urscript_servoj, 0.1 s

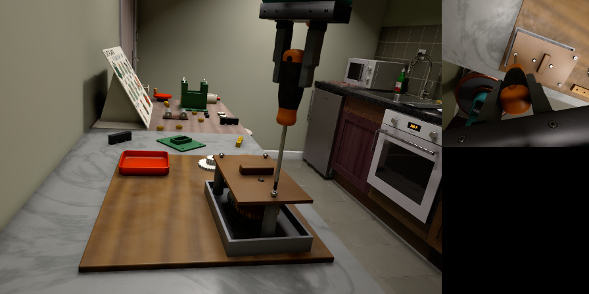R joints -5 6 70 0 104 139, 686 58 297, 0 1 -100, 72 -69 -1, 33. Camera 775 509 334, 0 -95 -32, -100 -4 9
servoj([-0.0899, 0.0975, 1.2282, 0.0075, 1.8128, 2.4230])
rq_move(178)

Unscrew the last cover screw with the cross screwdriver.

servoj([-0.0891, 0.0962, 1.2302, 0.0081, 1.8132, 2.4229])
rq_move(200)
